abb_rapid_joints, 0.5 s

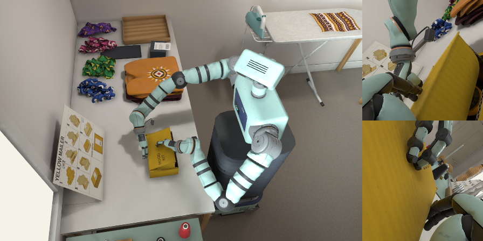R joints 96 18 -125 40 1 58 57, 595 26 44, 5 24 -97, -9 97 24, 48, tips 13 9 105, 18 70 106, 3 70 106. L joints 44 40 -45 122 47 -79 63, 478 48 94, 21 -14 -97, -81 53 -25, 81, tips 13 6 103, 18 -89 104, 3 -88 105. Torso joints 231. Base. Camera 571 783 1368, -13 -58 -81, -99 16 4
T_ROB_R: MoveAbsJ [96.0,18.4,-124.7,40.3,1.0,58.5,56.6], vmax, fine, tool0;
T_ROB_R: g_MoveTo 48.2;
T_ROB_R: Set_thumb [12.5,9.0,104.6];
T_ROB_R: Set_index [17.5,70.1,105.5];
T_ROB_R: Set_middle [3.2,69.7,105.7];
T_ROB_L: MoveAbsJ [44.3,40.2,-45.2,122.0,47.4,-79.0,62.7], vmax, fine, tool0;
T_ROB_L: g_MoveTo 80.6;
T_ROB_L: Set_thumb [13.1,6.0,102.7];
T_ROB_L: Set_index [17.8,-88.5,104.3];
T_ROB_L: Set_middle [3.1,-87.7,105.3];
Set_torso [231.0];
Set_base [0.0,0.0,0.0];

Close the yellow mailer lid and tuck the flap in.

T_ROB_R: MoveAbsJ [96.1,18.4,-124.6,40.6,1.0,58.4,56.4], vmax, fine, tool0;
T_ROB_R: g_MoveTo 48.3;
T_ROB_R: Set_thumb [13.4,9.0,104.6];
T_ROB_R: Set_index [18.9,70.1,104.6];
T_ROB_L: MoveAbsJ [50.1,41.0,-46.5,119.8,61.5,-88.1,64.7], vmax, fine, tool0;
T_ROB_L: g_MoveTo 71.7;
T_ROB_L: Set_thumb [8.2,3.9,102.7];
T_ROB_L: Set_index [19.0,-91.9,102.2];
T_ROB_L: Set_middle [3.7,-88.7,105.2];
Set_base [0.0,0.2,0.0];
